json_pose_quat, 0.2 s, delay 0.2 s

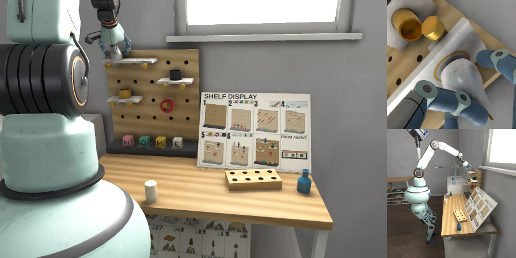R 666 172 413, 58 18 -79, 76 24 61, 58, tips 0 29 102, 36 20 147, -36 20 147. Base. Camera -424 -311 502, 93 15 -33, 15 -99 -2
{"arm": {"position": [0.666, 0.172, 0.413], "rotation": [0.193, 0.560, 0.764, 0.258], "gripper": 0.058, "thumb": [0.000, 0.029, 0.102], "index": [0.036, 0.020, 0.147], "middle": [-0.036, 0.020, 0.147]}, "base": [0.000, 0.000, 0.000]}

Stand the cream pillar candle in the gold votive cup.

{"arm": {"position": [0.647, 0.166, 0.438], "middle": [-0.036, 0.021, 0.147]}}
